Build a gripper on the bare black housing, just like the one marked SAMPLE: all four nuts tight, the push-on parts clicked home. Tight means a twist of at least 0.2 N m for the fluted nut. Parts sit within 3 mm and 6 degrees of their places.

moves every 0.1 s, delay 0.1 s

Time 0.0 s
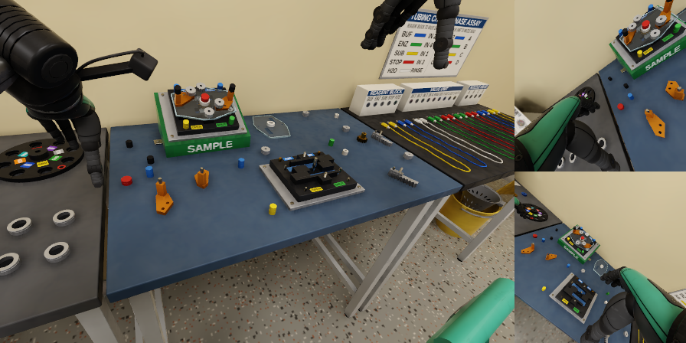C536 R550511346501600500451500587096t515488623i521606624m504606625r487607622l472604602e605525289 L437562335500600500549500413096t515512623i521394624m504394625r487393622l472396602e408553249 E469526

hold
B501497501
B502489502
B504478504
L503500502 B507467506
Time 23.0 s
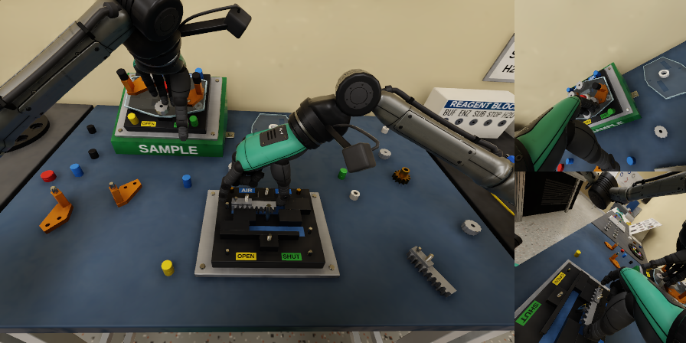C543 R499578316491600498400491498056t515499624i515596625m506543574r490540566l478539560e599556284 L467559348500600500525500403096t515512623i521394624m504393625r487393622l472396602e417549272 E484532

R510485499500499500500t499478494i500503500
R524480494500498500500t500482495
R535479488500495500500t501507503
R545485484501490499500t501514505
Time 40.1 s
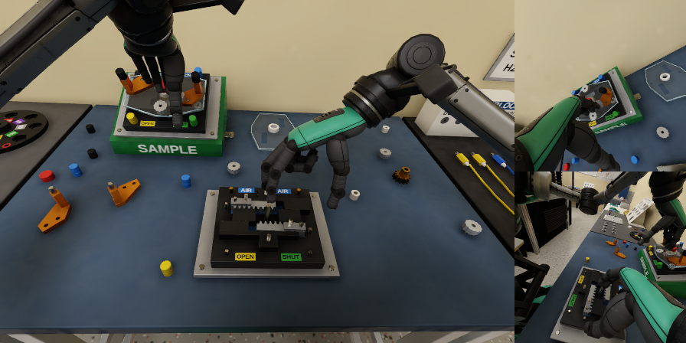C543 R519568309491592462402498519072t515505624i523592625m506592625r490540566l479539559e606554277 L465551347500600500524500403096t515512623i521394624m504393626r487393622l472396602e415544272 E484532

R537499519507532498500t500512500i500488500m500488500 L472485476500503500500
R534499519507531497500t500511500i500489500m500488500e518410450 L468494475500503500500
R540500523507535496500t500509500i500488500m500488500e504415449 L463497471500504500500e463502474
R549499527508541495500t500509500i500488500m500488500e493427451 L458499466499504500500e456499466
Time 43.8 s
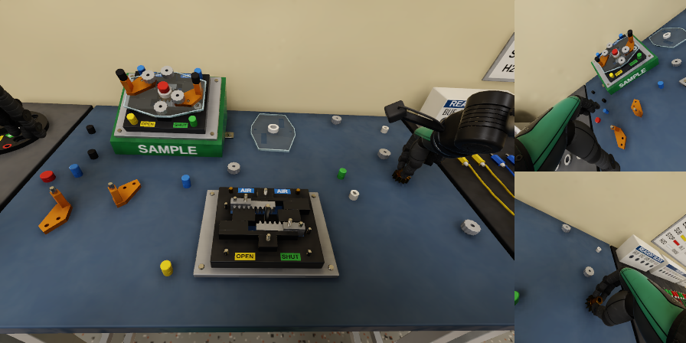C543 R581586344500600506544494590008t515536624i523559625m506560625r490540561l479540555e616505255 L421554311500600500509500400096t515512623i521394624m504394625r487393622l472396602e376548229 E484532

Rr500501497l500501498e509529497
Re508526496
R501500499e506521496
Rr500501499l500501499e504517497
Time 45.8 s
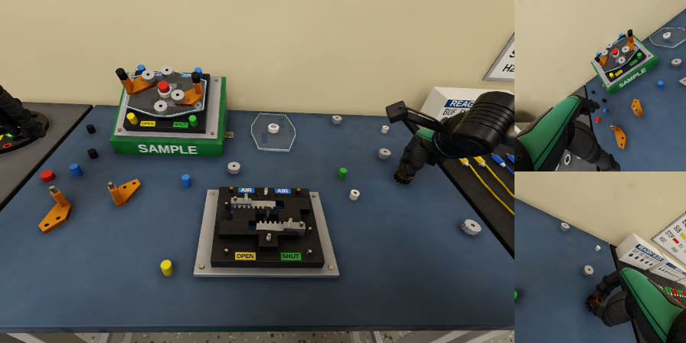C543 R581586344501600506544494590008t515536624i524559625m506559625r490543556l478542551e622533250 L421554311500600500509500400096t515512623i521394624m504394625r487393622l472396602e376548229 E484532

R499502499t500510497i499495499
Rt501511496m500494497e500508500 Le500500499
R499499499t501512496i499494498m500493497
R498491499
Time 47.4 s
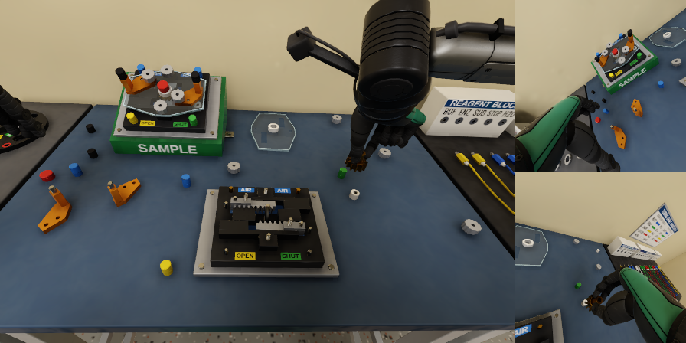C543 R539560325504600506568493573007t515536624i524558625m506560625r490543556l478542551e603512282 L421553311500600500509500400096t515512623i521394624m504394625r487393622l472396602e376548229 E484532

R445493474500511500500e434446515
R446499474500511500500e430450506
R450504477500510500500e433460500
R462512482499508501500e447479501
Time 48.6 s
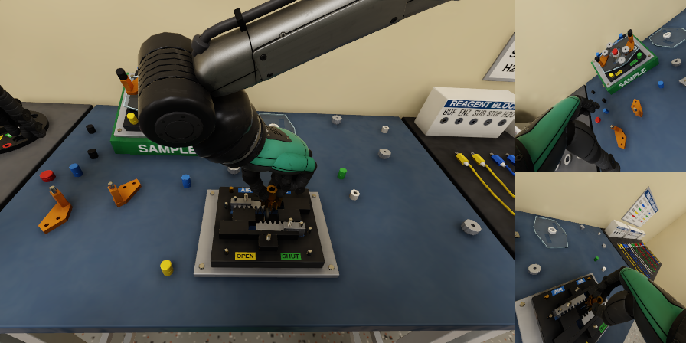C543 R505567310506600504583493555007t515536624i524558625m506560625r490543556l478542551e560488292 L421554311500600500509500400096t515512623i521394624m504394625r487393622l472396602e376548229 E484532

R498502500495479493500
R498502500496483494500
R499501500499493498500
R500501500
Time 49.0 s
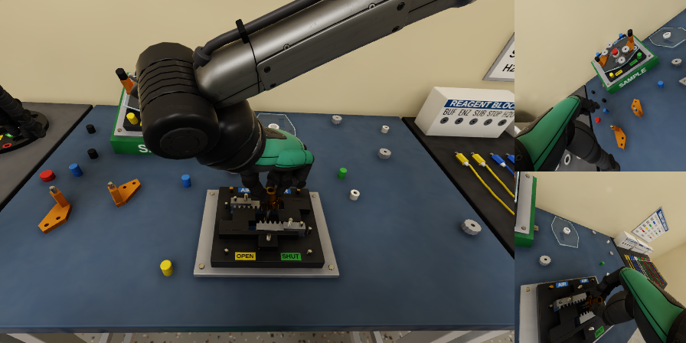C543 R505567309512599501570491571007t515536624i524558625m506560625r490543556l478542551e560488292 L421554311500600500509500400096t515512623i521394624m504394625r487393622l472396602e376548228 E484532

R500502500
R500505500
R500508500
R500507499
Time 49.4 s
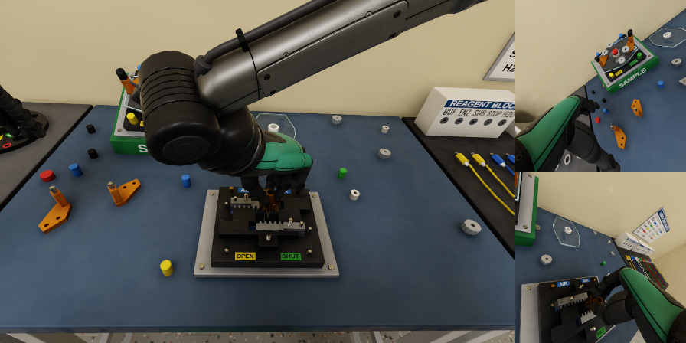C543 R505569310512599502570491571007t515536624i524558625m506560625r490543556l478542551e559489293 L421554311500600500509500400096t515512623i521394624m504394625r487393622l472396602e376548228 E484532

hold
hold
hold
R501501500
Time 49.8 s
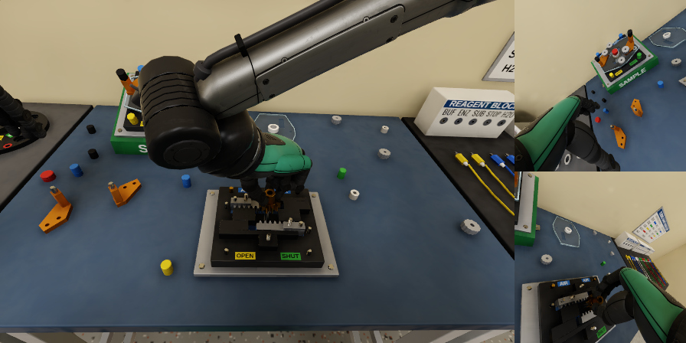C543 R505569310512599502570490571007t515537624i524558625m506560625r490543556l478542551e559489293 L421554311500600500509500400096t515512623i521394624m504394625r487393622l472396602e376548229 E484532

R501498500
R500494500
R500492500
R500493500
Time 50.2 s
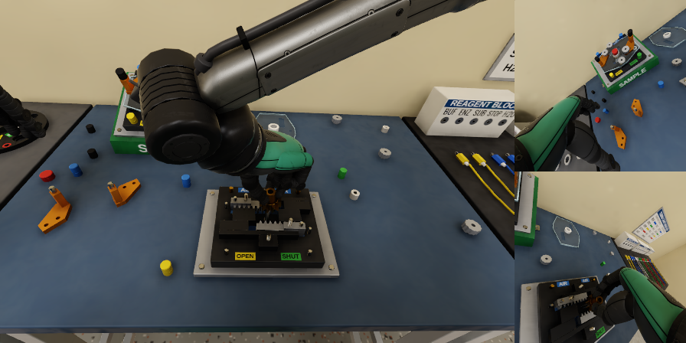C543 R505568309512599501570491571007t515537624i524558625m506560625r490543556l478542551e560489292 L421554311500600500509500400096t515512623i521394624m504394625r487393622l472396602e376548228 E484532

hold
hold
hold
R502495505e502496497
R504491513499500499500
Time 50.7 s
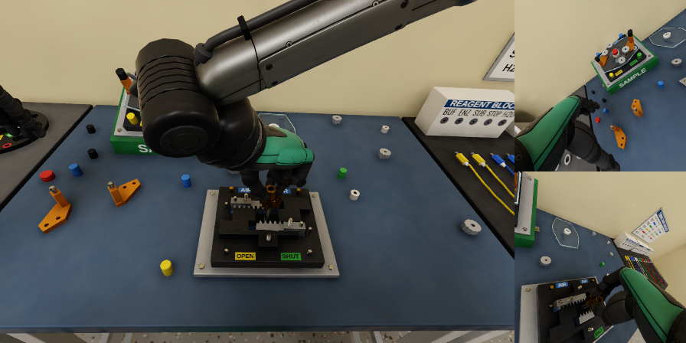C543 R505567310512599501570491571007t515537624i524558625m506560625r490543556l478542551e560488292 L421554311500600500509500400096t515512623i521394624m504394625r487393622l472396602e376548228 E484532

R509493528498500498500
R513500542498500497500
R515508551498500497500
R515515553498500497500e503513508
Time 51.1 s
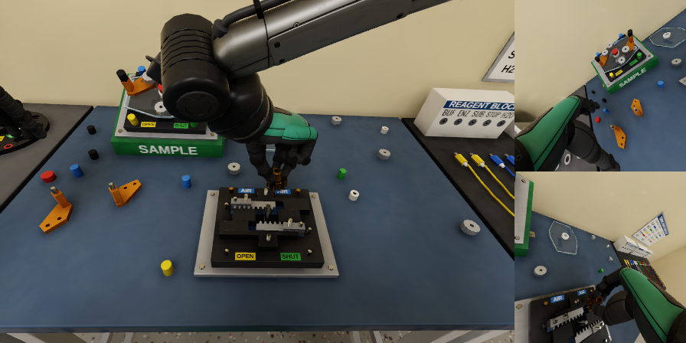C543 R508565320514599499570491571007t515536624i524558625m506560625r490543556l478542551e563490293 L421554311500600500509500400096t515512623i521394624m504394625r487393622l472396602e376548229 E484532

R514523550498499497500e498515510
R513528544498499498500e495517511
R509531531499500499500
R505531517500500499500
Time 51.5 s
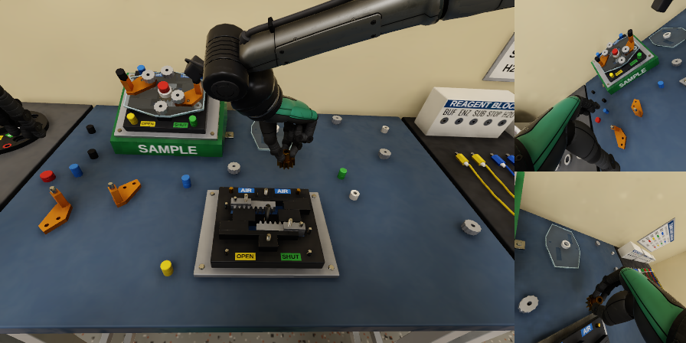C543 R514573340518598495569491572007t515536624i524558625m506560625r490543556l478542551e563496296 L421554311500600500509500400096t515512623i521394624m504394625r487393622l472396602e376548228 E484532

R502525507
R500517502
R500508499
hold
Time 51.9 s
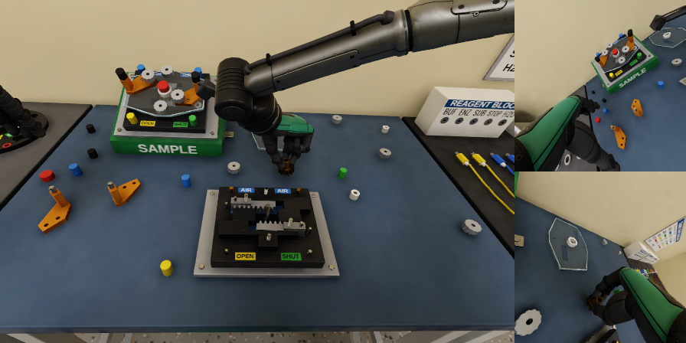C543 R516584345519598494569491572007t515536624i524558625m506560625r490543556l478542551e561501299 L421554311500600500509500400096t515512623i521394624m504394625r487393622l472396602e376548228 E484532

hold
hold
R500502500
R500505500
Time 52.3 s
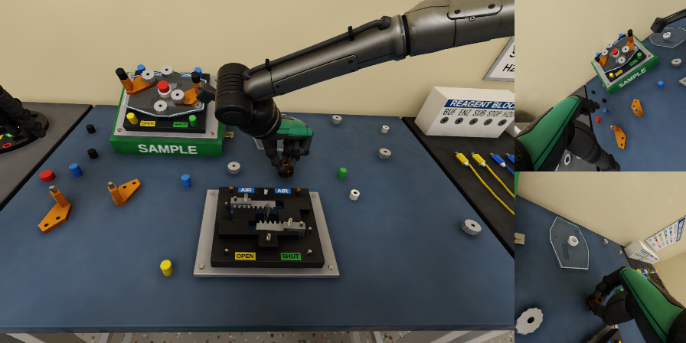C543 R516584344519598495569491572007t515536624i524558625m506560625r490543556l478542551e561501300 L421554311500600500509500400096t515512623i521394624m504394625r487393622l472396602e376548228 E484532

R500505500
R500503500
Re502505502
hold
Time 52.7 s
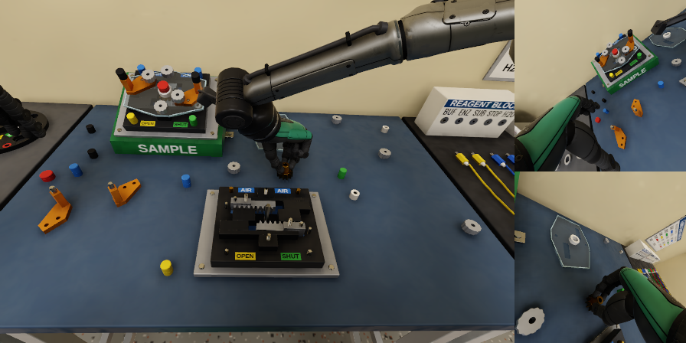C543 R516586345519598495569491572007t515537624i524558625m506560625r490543556l478542551e561502300 L421554311500600500509500400096t515512623i521394624m504394625r487393622l472396602e376548229 E484532

R500501500
hold
Rt501508497i499496499m500494497
R500501500500499500500t500503499i500499500m500498499
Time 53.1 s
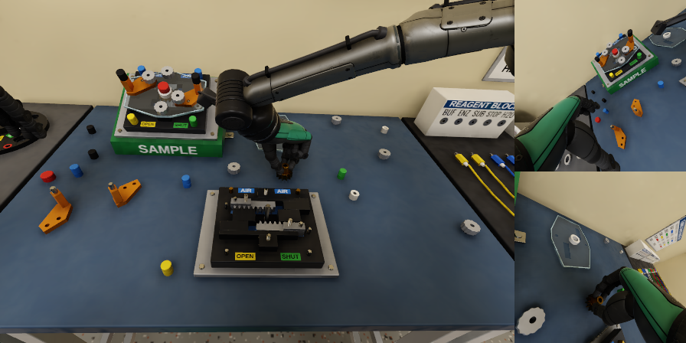C543 R516586345519598495569491572007t515537624i524558625m506560625r490543556l478542551e561504301 L421554311500600500509500400096t515512623i521394624m504394625r487393622l472396602e376548229 E484532

Rt500499500i500501500m500501500
Rt500499500i500501500m500501500
Rt500498500i500502500m500502500
Rt500497500i500503500m500502500
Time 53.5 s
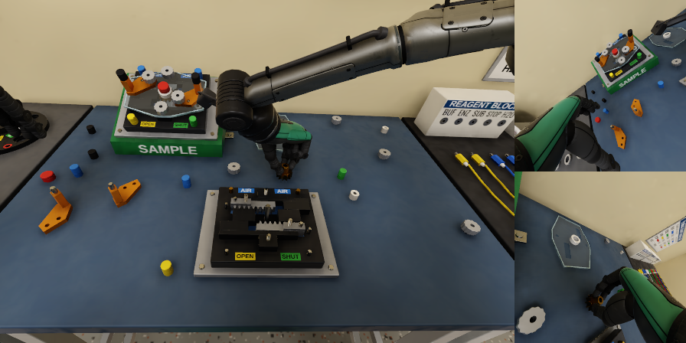C543 R516586345519598495568491573010t515535624i524560625m506562625r490543556l478542551e561504301 L421554311500600500509500400096t515512623i521394624m504394625r487393622l472396602e376548229 E484532

Rt500492501i500506500m500505500r500499501l500499501
Rt500492501m500505500r500500503l501498505
Rm500503500r500499504l500499503
R500497499m501500500r500499503l501498505
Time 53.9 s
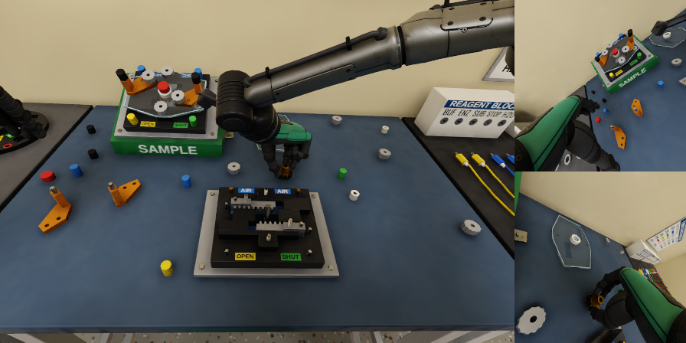C543 R516587345519598495568491573023t515528624i524565625m506567625r490543558l478541554e561504301 L421554311500600500509500400096t515512623i521394624m504394625r487393622l472396602e376548228 E484532

R500493500m500499500r500497504l500500503
R500490500r500498504
R500489500t501500500r500498503l500500502
R500492499r500500502
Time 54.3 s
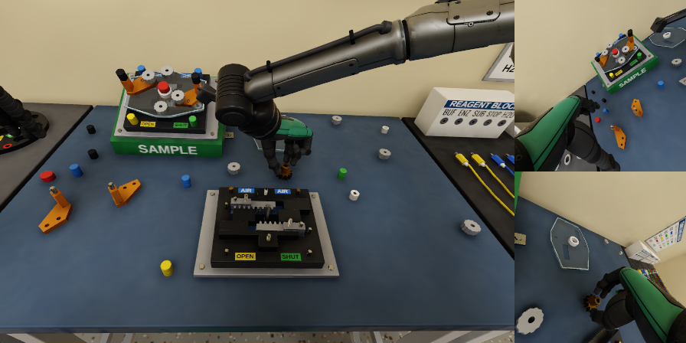C543 R516584345519598495568491572024t515527625i524566625m506567625r490540563l478540557e562503300 L421554311500600500509500400096t515512623i521394624m504394625r487393622l472396602e376548228 E484532

R500496500r500500502
Rl501500501
Rr500501501
hold
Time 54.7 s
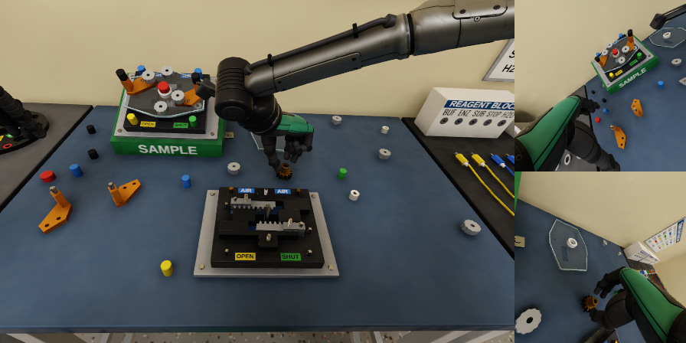C543 R516582345519598495568491573024t515527625i524566625m506567625r490540565l479540559e562502300 L421554311500600500509500400096t515512623i521394624m504394625r487393622l472396602e376548228 E484532

R501498499502499502500l500499501
R503496499505499507500
R504495499507499511500
R504498499507499511500e525506496
R502500499505500507500e519510499
